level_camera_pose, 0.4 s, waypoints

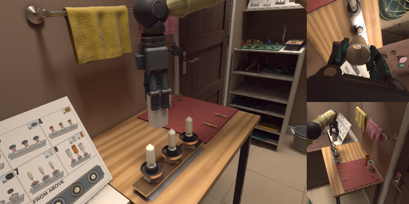R -4 224 523, 0 100 0, 25 0 -97, 56. Camera 1315, -2 41 91, 100 6 0
R499556381500600500525500403056

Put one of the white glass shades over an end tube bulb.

R493557366500600500526500403045
